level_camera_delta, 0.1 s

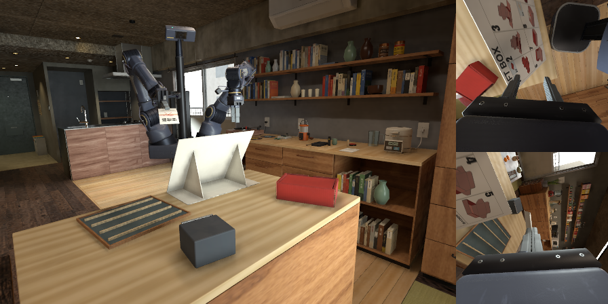R -262 22 1106, 40 34 -85, 10 -94 -33, 0. L 35 88 1297, 1 100 0, -30 0 95, 50. Base. Camera 1206, 0 19 98, 100 2 0

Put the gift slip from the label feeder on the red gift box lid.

R501500501500500500499 L501500500 B485534486
